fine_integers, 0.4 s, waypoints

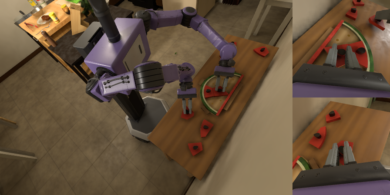R 444 -131 50, 27 -76 -59, -94 -33 -1, 17. L 574 56 39, 6 -83 -55, -100 -7 -1, 25. Base. Camera 508 -454 773, -37 39 -84, 90 39 -21
44412,-13109,5039,19767,-14003,10021,1700,57445,5637,3936,16850,-15777,9175,2491,0,0,0

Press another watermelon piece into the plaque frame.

46894,-10643,7094,22849,-10541,11561,0,57461,5636,4031,16978,-15855,8996,35,3,0,-3
